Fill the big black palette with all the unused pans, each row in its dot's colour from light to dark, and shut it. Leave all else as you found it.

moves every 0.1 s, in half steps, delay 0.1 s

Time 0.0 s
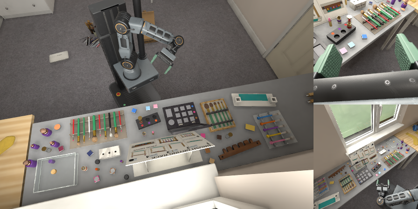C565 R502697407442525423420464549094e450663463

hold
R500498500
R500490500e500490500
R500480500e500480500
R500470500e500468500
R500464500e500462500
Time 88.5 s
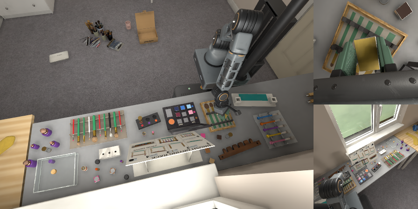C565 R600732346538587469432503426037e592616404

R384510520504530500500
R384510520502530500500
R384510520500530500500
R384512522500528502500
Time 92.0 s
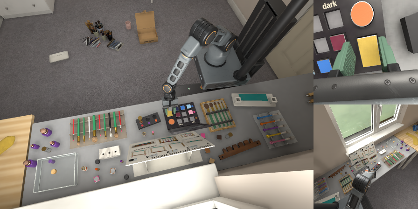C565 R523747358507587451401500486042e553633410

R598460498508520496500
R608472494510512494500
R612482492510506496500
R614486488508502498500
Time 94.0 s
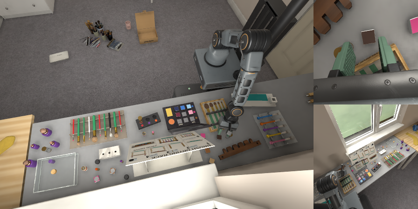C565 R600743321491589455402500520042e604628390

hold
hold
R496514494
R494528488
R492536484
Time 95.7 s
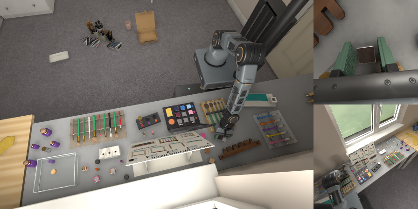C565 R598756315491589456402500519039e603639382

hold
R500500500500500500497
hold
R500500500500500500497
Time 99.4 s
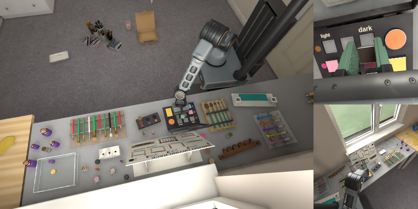C565 R538745347508589455402500481029e564629403

hold
R502514486
R504526474
R504530476500498500500
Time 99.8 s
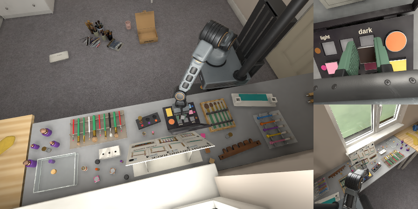C565 R538747345509589455402500481029e563630403

R504524488
R502518496
R500516498500500500505
R498512500
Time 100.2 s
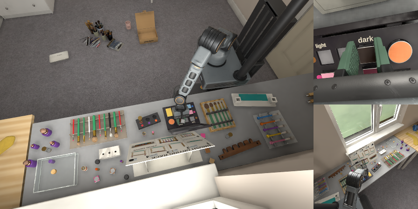C565 R538752342509589455402500480029e562635399

R500506500
R500502500
hold
hold
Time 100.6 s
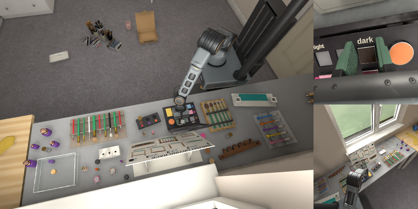C565 R538753342509589455402500480034e562636398

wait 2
R504480500500502502500
R508458500498504502500
R520432498496508504500
R532416497494510506500
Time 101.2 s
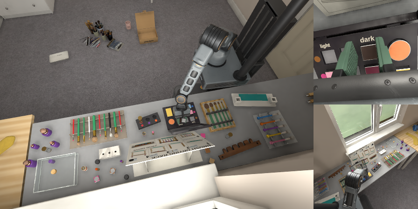C565 R540748342507589454402499482034e564633400

R540406495490512508500
R544402493488512508500
R544404491488512506500
R548406487486512506516
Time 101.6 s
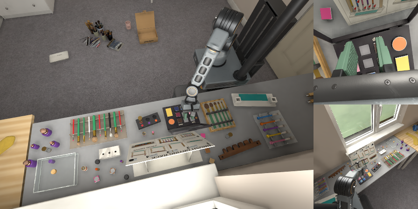C565 R548727341498585448401492491034e576618408

R554412479484510506500
R561422469484508504500
R569446453488504502500
R575468439490502498500
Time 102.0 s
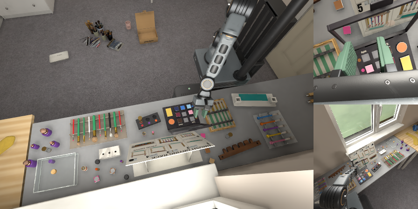C565 R560710336490579439401487500042e588609418

R577486427492502496500
R575498425494502496500
R573506425496500496500
R571512423496502496500
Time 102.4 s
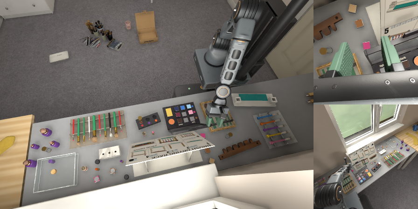C565 R576708320491576436401489502050e594610413

R565522421496506494500
R555536421498512494500
R533556425502518492500
R515572430504522492500
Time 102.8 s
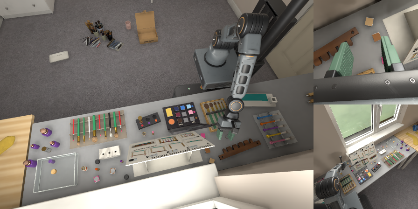C565 R588714304489575435401493508050e599618401

R495584438504524492500
R483588448506526494500
R475586456504526494500
R473578462504522494500
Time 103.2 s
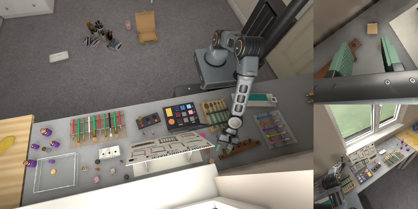C565 R588732292482579441403497526050e600633386

R477560472502516496500
R482540482500512498500
R490520492
R494508498500502500500
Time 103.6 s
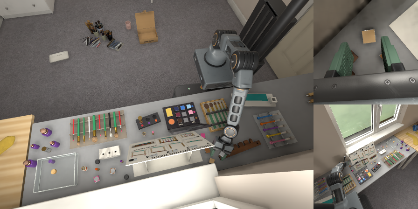C565 R584743287478580444407500536050e599646378

R498500500
hold
R498502498
R494518486
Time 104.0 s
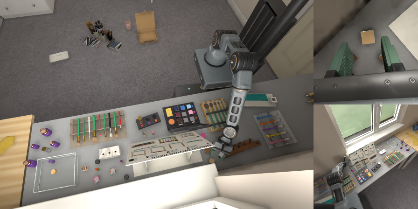C565 R584744286478580444407500537050e599647378

R488534476500502500500
R485542472
R488536474500502500497
R490528480
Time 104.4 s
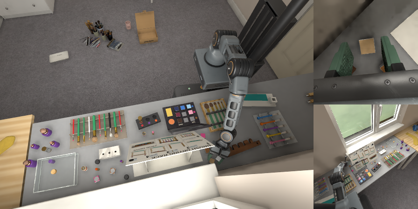C565 R581751282477580445407500538050e598655375

R492522484
R496514490498500500497
hold
R500506502504498498497
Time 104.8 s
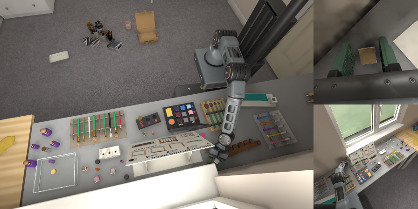C565 R580754278476578442408500539044e598662373

hold
R500506506508500498497
hold
R498506508510500498497
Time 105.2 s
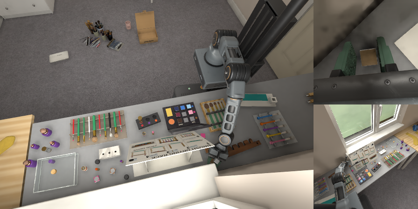C565 R580754278477577441407501538038e598662373

hold
R496506508510502500497
hold
R496506508510502500497
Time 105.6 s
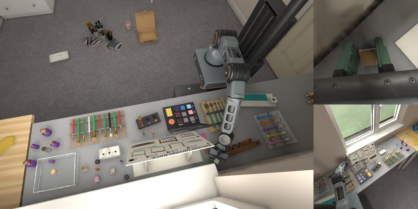C565 R580754278477578441407501538032e597662373

hold
R496506508510500500497
hold
R494508508510502500497
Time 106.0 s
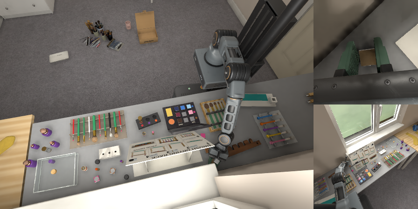C565 R580754278478577441407502537029e597662373

hold
R494508508510502502497
hold
hold
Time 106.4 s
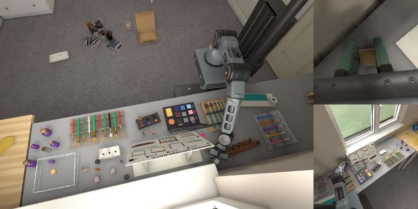C565 R580754278478577440407502537029e597662373

R494500510
R496488512
R504458522510494502500
R515430536508484502500
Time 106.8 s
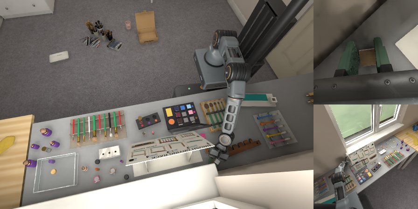C565 R580752277477577441407500537029e598661373

R529412547504476502500
R531406549500474506500
R529406551498472506500
R523406556496472506500
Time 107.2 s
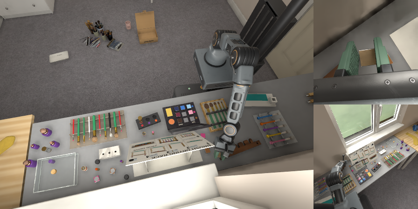C565 R585733286484577438402497521029e598642380

R511408562492474506500
R501416566492476506500
R493438560494484504500
R487460548496490504500
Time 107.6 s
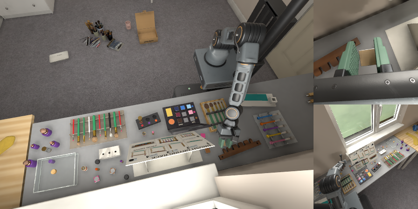C565 R586714298492573432400493504029e598624394

R485472542496492504500
R481474544496494504500
R473472561496494504500
R463470581496492506500
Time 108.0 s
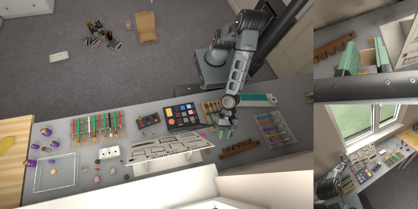C565 R583707307494571430400490498029e596616404

R460478595498490506500
R458494599500492504500
R458522593504492502500
R458548585508492502500
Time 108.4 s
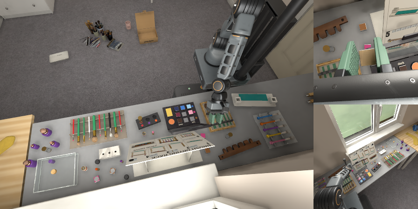C565 R574704327496570429401487493029e594608418

R459574571512492498500
R463588559514492496500
R465598549514494494500
R469600543512494492500
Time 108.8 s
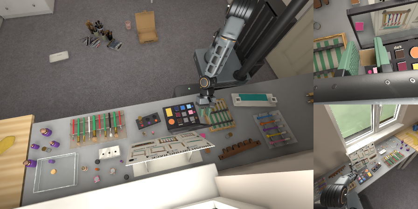C565 R566720342502576435402490485029e588610417

R471594537510494490500
R473588533508496490500
R478570526506496492500
R486548518
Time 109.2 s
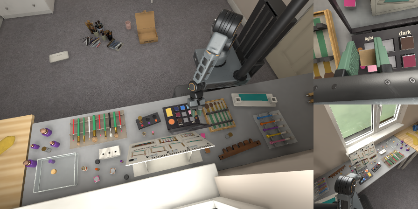C565 R561739349510579440402498481029e575620407

R492524510502498498500
hold
R500500500
hold
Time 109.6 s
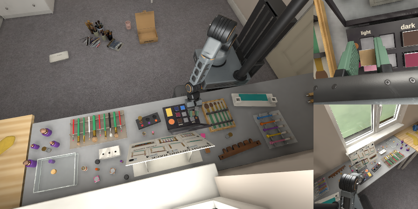C565 R559744351512580441402500480029e570624404

hold
R502508492
R504518480
R506522474
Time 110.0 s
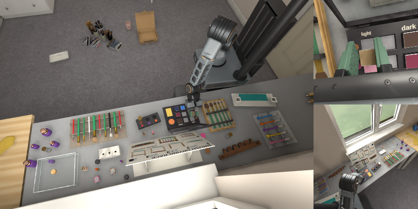C565 R559745350512580441402500480029e571625403

R506522478
R506518486
R502516494
R500514498
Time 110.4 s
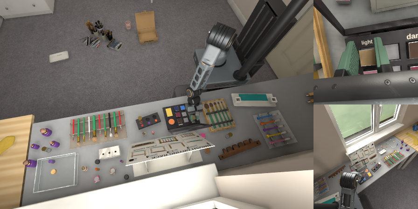C565 R561750346512580441402500480029e570629399

R500514500500500500505
R500510500
hold
R500504500
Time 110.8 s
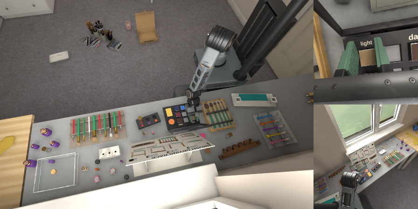C565 R560752346512580441402500480031e570631397

hold
hold
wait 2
R502480502502504500500
R506460506506508500500
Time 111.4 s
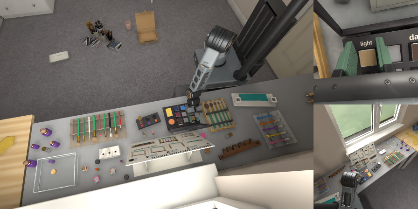C565 R560752346512580441402500480034e569631397

R520444510512516502500
R534438509518524504516
R554438505522530504500
R564444499522530506500
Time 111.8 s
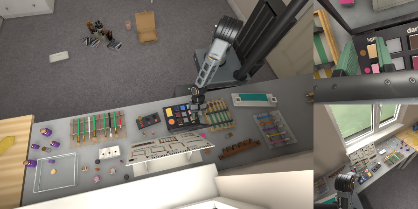C565 R564742347505585447400500491034e578621403

R552464495514522506500
R534484493508512504500
R524494494504506502500
R524494492504506502500
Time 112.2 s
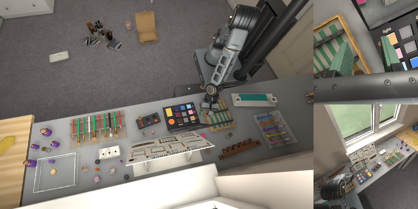C565 R575733346493590457400496508050e591614407

R526494494504506502500
R526496496504506502500
R522494494502506504500
R522494492502506504500
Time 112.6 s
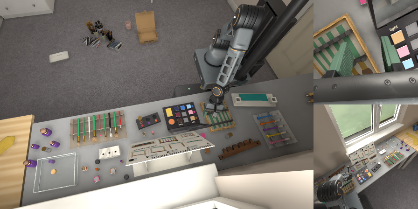C565 R580732345490591460401494512050e594614408

R534496481502514506500
R547498467504526512500
R549500453502534514500
R539506449500536512500
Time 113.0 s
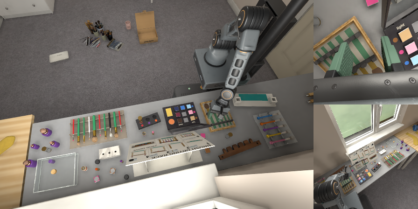C565 R587731341481591464403488522050e600615405

R523510448496536512500
R513514446494536512500
R505518444492536512500
R501520442490536510500
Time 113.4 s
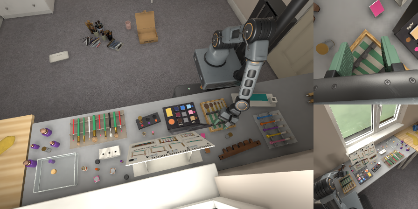C565 R593733329463588470414480547050e607622396

R499520442488534510500
R495520444486534510500
R493520448484534510500
R493518452484534508500
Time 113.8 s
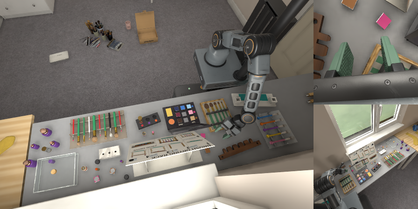C565 R592737317449582475431479570050e611633386

R491516458482532508500
R489514462482532508500
R485514464482532508500
R483514464480532508500
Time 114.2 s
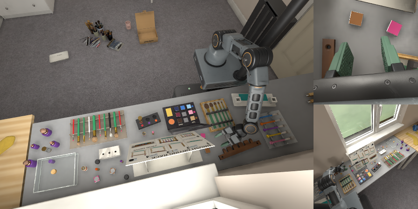C565 R590741308438576479452485587050e613645380

R479514466480532508500
R477512472482528506500
R480510480486524506500
R484506488488518504500
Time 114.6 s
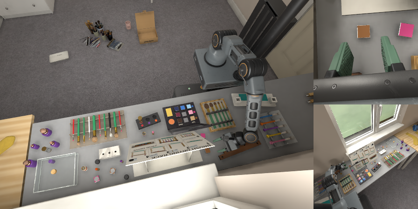C565 R586744301430569485474495596050e613657375

R490504494
R496500498498502500500
R500500498
hold
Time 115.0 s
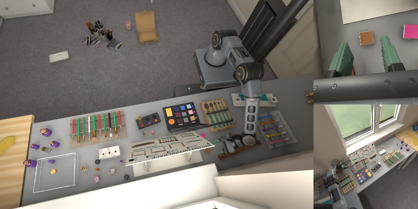C565 R584745299427567487482500598050e613661374

hold
R488508498
R472524495
R462534493
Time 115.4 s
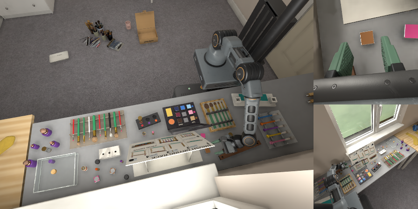C565 R583745299427567487482500598050e612662373

R464532493500500502497
R472526495
R476522496498500500500
R482516498
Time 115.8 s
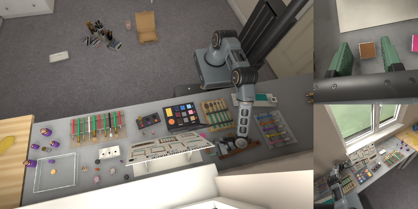C565 R576752297427567487482499598050e609668372

R492506498500500500497
R500500500
R502500502500500500497
hold
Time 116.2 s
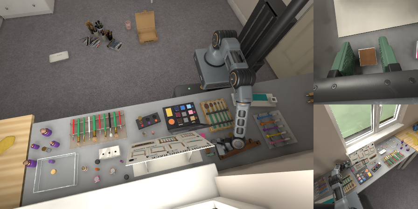C565 R574754297427567487482500598044e607670371

R500500500500500500497
hold
R500500500500500500497
hold
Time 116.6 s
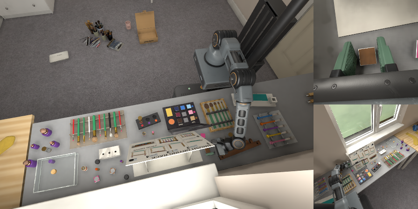C565 R574754297427567487482500598038e607670371

R500500500500500500497
hold
R500498500500500500497
hold
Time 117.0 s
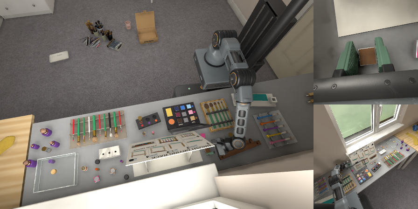C565 R574754297427567487482500598032e608670371

R500498502500500500497
R502486502
R504464504498498500497
R514436508496496502500
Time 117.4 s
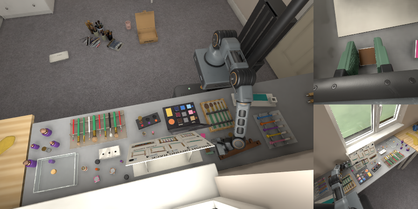C565 R574753297427567487482500598029e608669372

R522416514494492504497
R528404517492490504500
R526398522490490502500
R523398528488492502500
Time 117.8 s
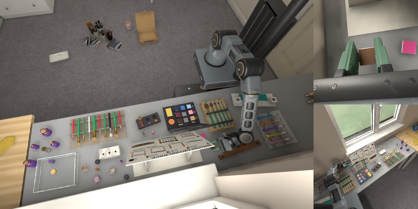C565 R578737299426564480477504597029e610652376

R517398534486492502500
R501404544486494502500
R485412556488496502500
R473430573492498502500
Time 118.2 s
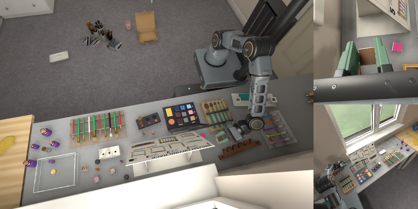C565 R581715306427561469471513595029e611632388

R470448587496500502500
R470470597500500502500
R472490603504500502500
R470520597508502500500
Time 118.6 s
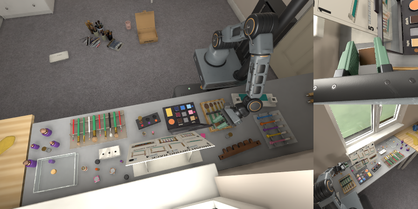C565 R576704324427559465469516594029e607616403

R464550583512504500500
R455574561514506500500
R453588545514506498500
R451594531512508498500
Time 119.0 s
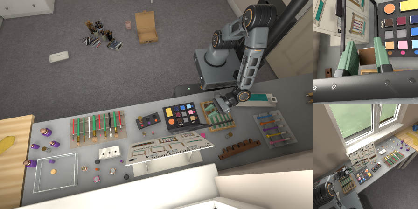C565 R569712341426561471471510595029e604614407

R452596521512510498500
R456592515510510496500
R458586515508508496500
R466568513504506496500
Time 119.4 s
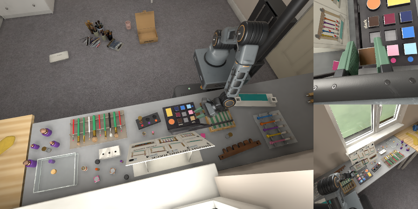C565 R559733347426565481477502597029e599624394

R478548508502504496500
R488526504502504498500
R496510502
R500500500500500500500
